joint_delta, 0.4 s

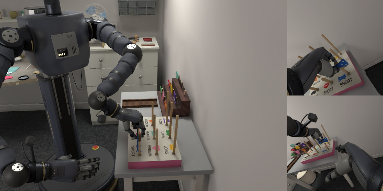R joints 42 45 -55 59 141 -65 -33, 545 -212 125, -39 80 -46, 88 47 8, 96, tips 15 -12 123, 21 106 124, 4 106 125, -13 107 122, -28 104 102. L joints 78 -3 -105 67 40 -102 124, 606 13 144, 18 19 -97, -64 -72 -26, 4, tips 15 -34 124, 16 -60 125, 7 -45 62, -10 -42 56, -22 -42 51. Torso joints 676. Base. Camera 1164 -497 719, -64 62 -46, 70 71 -1

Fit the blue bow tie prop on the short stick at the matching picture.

L474505526495466499490496t502484495i502514495m500500500r500500501l500500500
